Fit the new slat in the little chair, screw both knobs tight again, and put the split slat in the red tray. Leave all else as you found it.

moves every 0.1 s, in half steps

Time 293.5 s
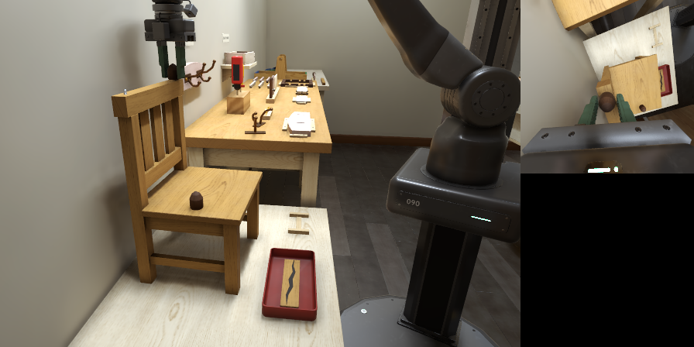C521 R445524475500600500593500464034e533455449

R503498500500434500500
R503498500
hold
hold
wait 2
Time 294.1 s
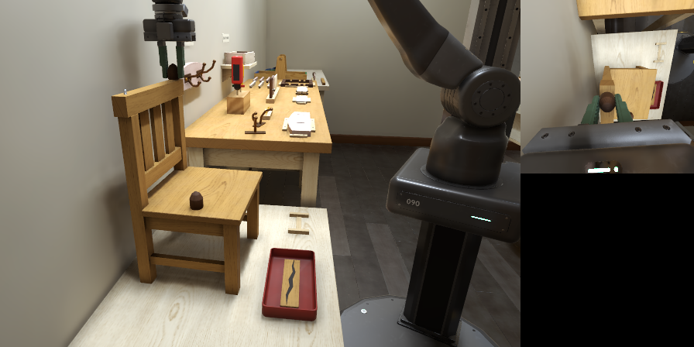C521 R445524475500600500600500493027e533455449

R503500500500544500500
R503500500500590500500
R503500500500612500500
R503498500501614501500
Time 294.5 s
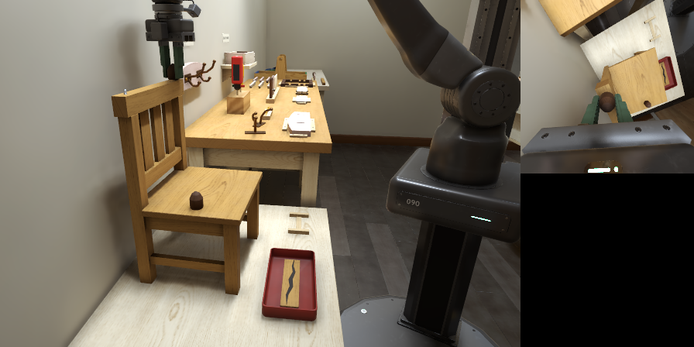C521 R445524475500600500583500444027e533455449

R503498500501614501500
R503498500500614500500
R504498498500614500500
R504498498500614500500
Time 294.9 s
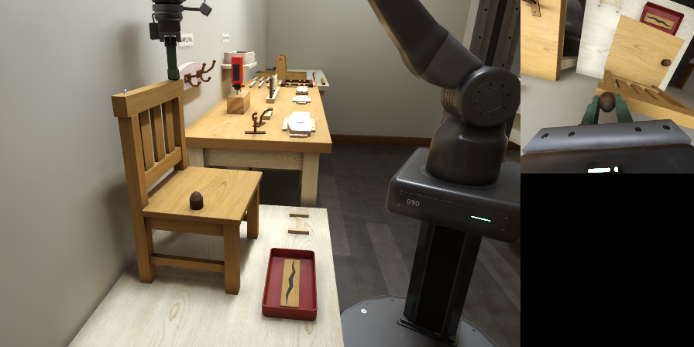C521 R445525476500600500514500401027e533455449

R504498498500614500500
R504498498500614500500
R504498498500614500500
R504498498500614500500
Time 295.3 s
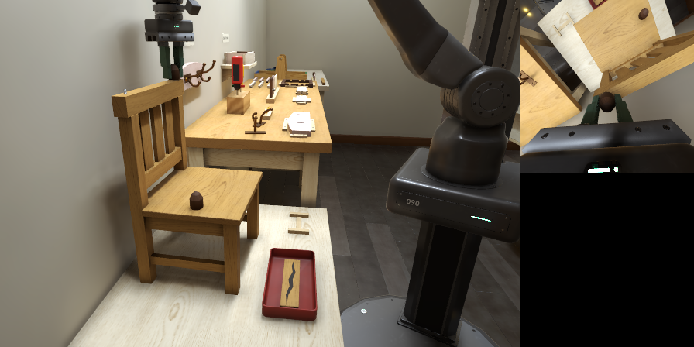C521 R445525476500600500436500423027e534455449

R504498498500614500500
R503498497500614500500
R504498496500614500500
R503498497500606500510
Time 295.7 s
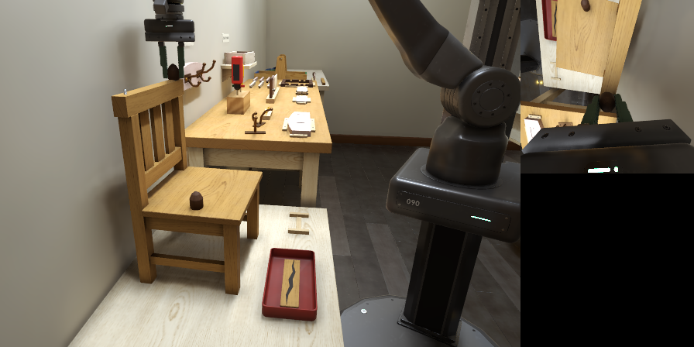C521 R445525476500600500400500496027e534454449

R503498497500566500507
R501498496500516500500
R501498496500458500500
R503498497500412500500
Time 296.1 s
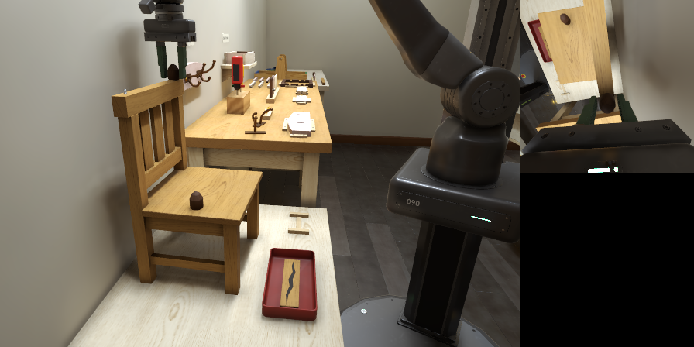C521 R445525475500600500401500513034e534454449

R503500500500392500500
R501498501500388500500
R501498501500386500500
R503498500500384500500
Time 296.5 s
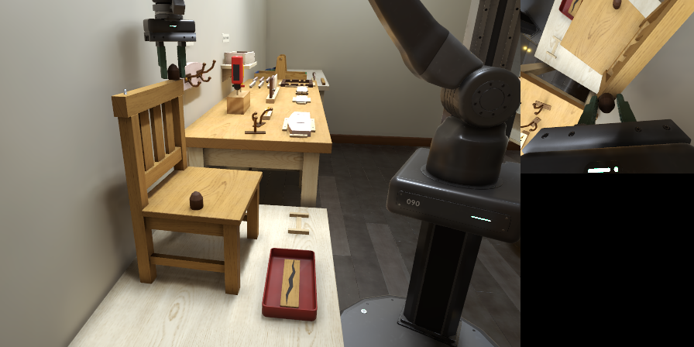C521 R445525475500600500422500437034e534455449

R503500500500386500500
R503498500500386500500
R503498500500386500500
R503498500500386500500
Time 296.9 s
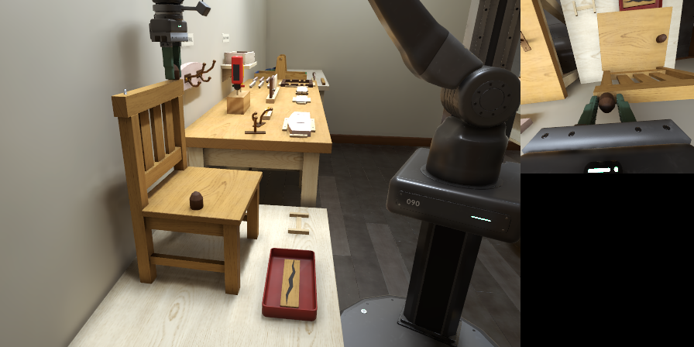C521 R445525475500600500485500401034e534455449

R503498500500386500500
R503498500500386500500
R503498500501386501500
R503498500501386501500
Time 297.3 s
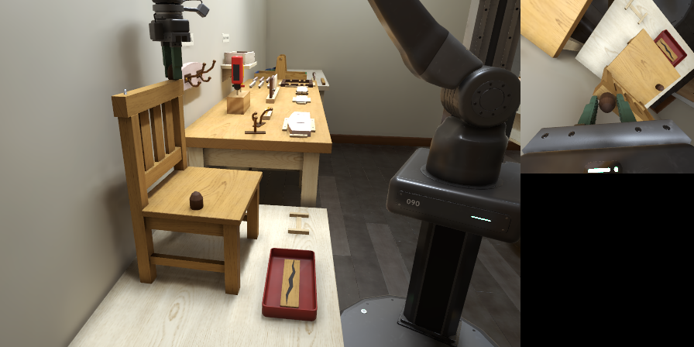C521 R445525475500600500563500422034e534455449

R501498499500386500500
R501498499500394500485
R503500500500434500500
R503498500500484500500
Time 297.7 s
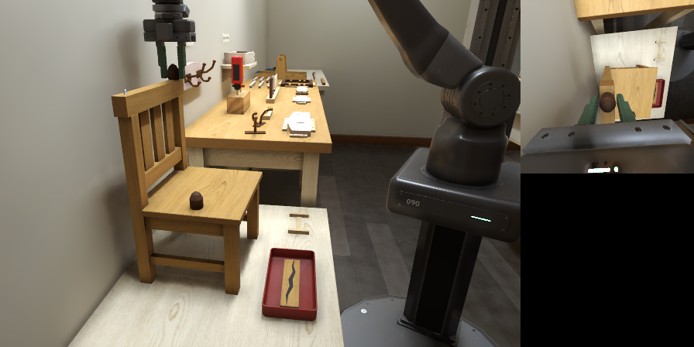C521 R445525475500600500599500489034e534455449

R503498500500542500500
R503498500500586500500
R503498500500610500500
R503498500500614500500
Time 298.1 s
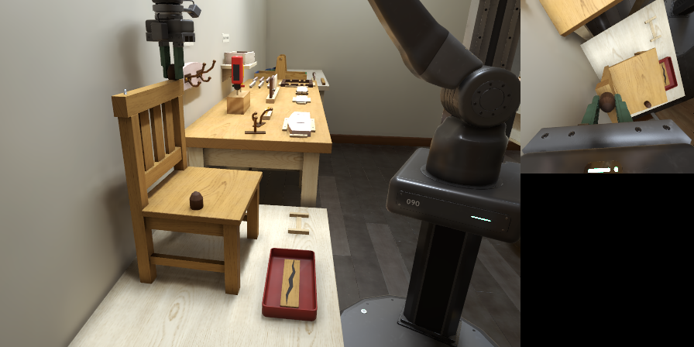C521 R445525475500600500583500444026e534455449

R503498500500614500490
R503498500500614500500
R504498498500614500500
R504498498500614500500
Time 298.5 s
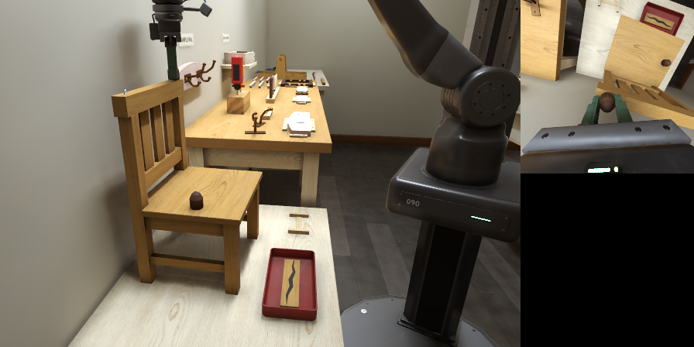C521 R445525476500600500524500403026e534455449

R504498498500614500500
R504498498500614500500
R504498498500614500500
R504498498500614500500
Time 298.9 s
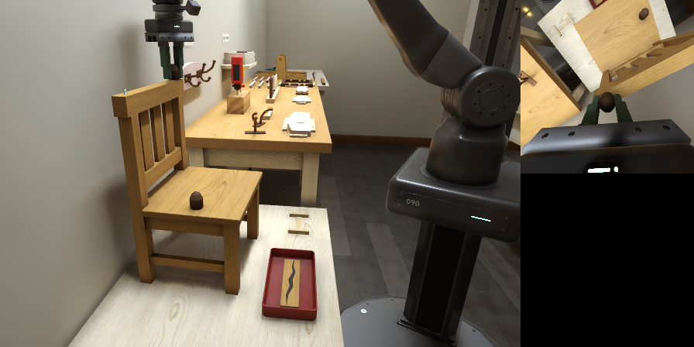C521 R445525476500600500436500423026e534455449

R503498497500614500500
R503498497500614500500
R503498497500614500500
R503498497500606500510
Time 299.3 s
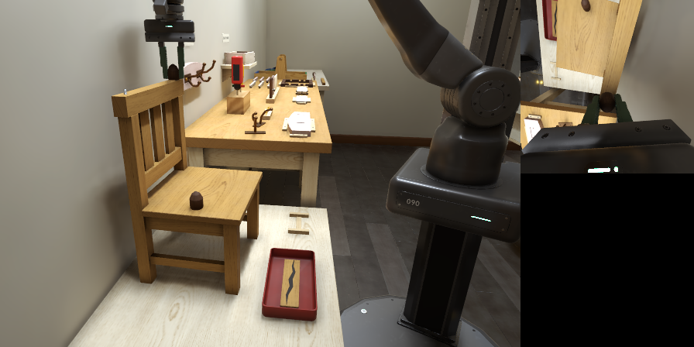C521 R445525476500600500400500496026e534455449

R503498497500568500507
R503498497500518500500
R503498497500458500500
R501498499500412500500
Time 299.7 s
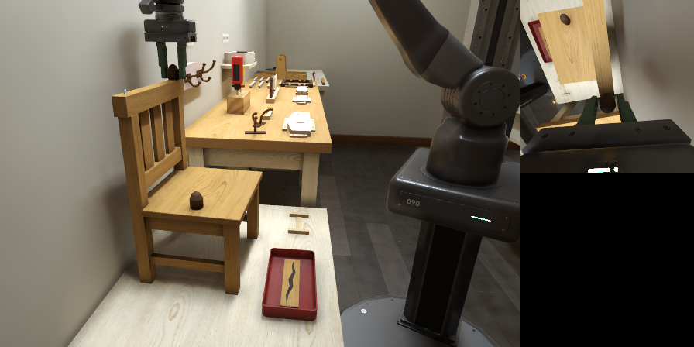C521 R445525475500600500401500513033e534454449

R501498499500390500500
R503500500500386500500
R503498500500386500500
R503498500500386500500
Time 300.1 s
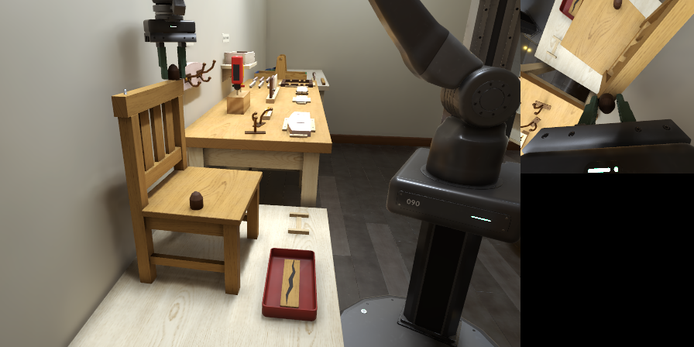C521 R445525475500600500423500437033e534455449

R503498500500386500500
R503500500500386500500
R503498500500386500500
R503498500500386500500
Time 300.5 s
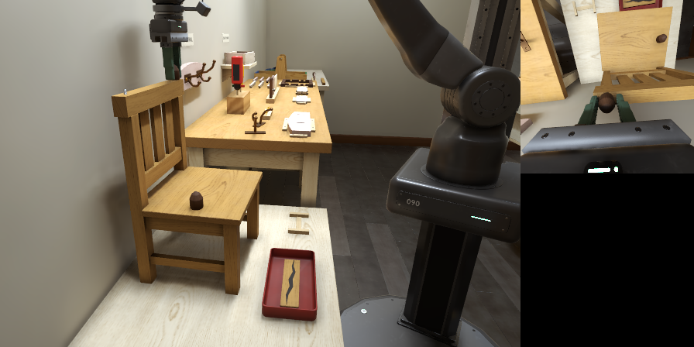C521 R445525475500600500495500400033e534455449

R503498500500386500500
R503498500500386500500
R503498500500386500500
R503498500500386500500
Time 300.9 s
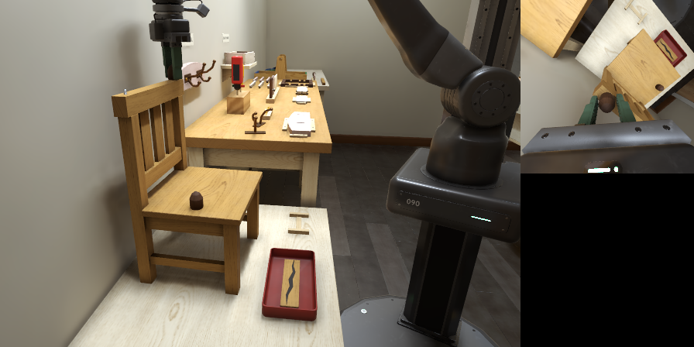C521 R445525475500600500563500422033e533455449

R501498499500386500500
R501498499499394501486
R503500500499434501500
R504498501501476501500
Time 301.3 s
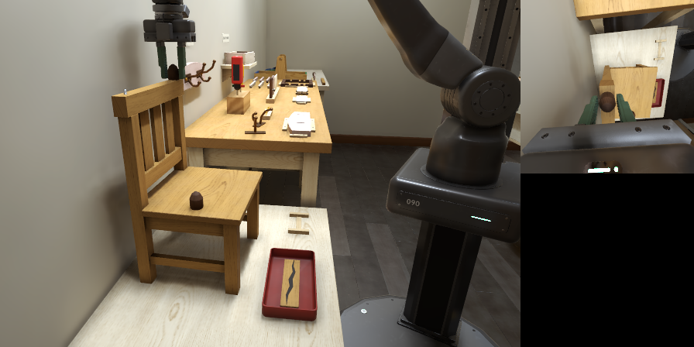C521 R445525475500600499599500489033e534455449

R503498500
hold
hold
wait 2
R501498499500546500490
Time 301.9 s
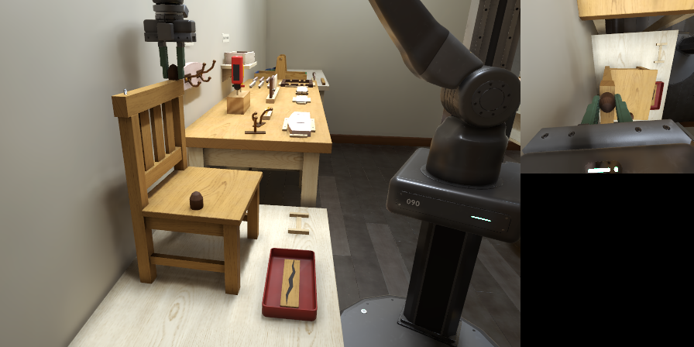C521 R445525475500600500600500493026e534454449

R501498499500592500500
R501498499500610500500
R501498499500612500500
R501498499500614500500
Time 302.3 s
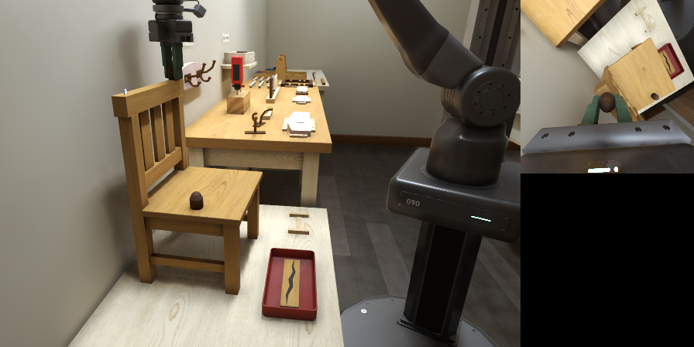C521 R445525476500600500570500428026e534455449

R501498499499614501500
R501498499499614501500
R503498497500614500500
R503498497500614500500
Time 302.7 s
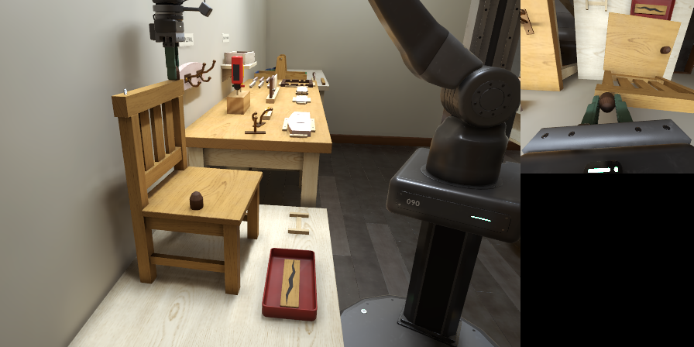C521 R445525476500600500493500400026e534455449

R503498497500614500500
R503498497500614500500
R503498497500614500500
R503498497500616500500
